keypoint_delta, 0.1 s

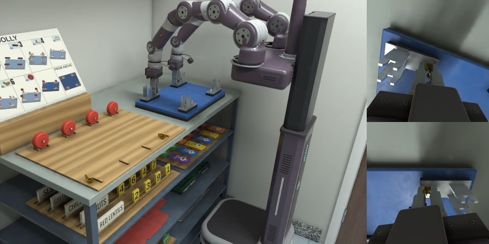R -16 567 1796, -1 100 1, 33 -1 94, 14. L -121 568 1614, 0 100 0, 34 0 94, 14. Base. Camera 634, 2 42 91, 100 -5 0

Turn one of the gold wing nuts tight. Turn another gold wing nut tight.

R501500500490499510512500485 L500500500512500486490500512 B500500500
